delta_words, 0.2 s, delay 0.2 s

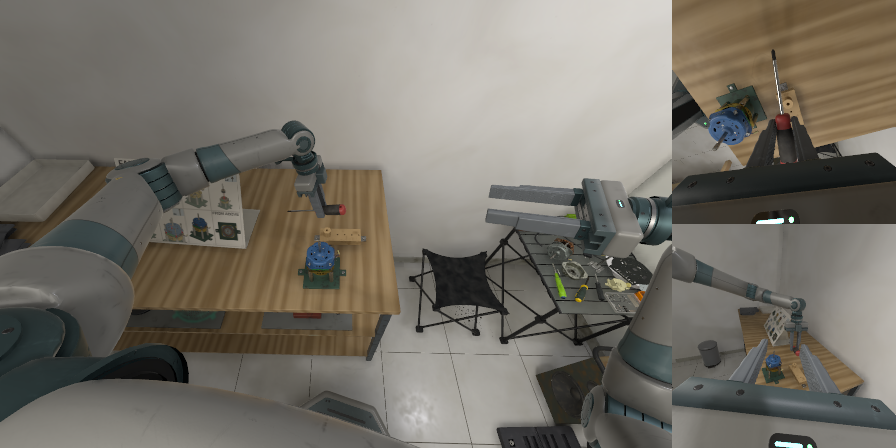R 282 335 319, -87 25 41, 44 6 90, 60. L -47 621 565, 19 98 -3, 19 -1 98, 28. Base. Head 16 51. Camera 1643, 0 78 63, 100 0 0

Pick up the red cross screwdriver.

R left 72 down 74 away 64 tipaway 4 ccw 4 tipright 9 L right 70 up 80 near 69 tipnear 3 cw 9 tipright 9 close 28 B500500500 E501500
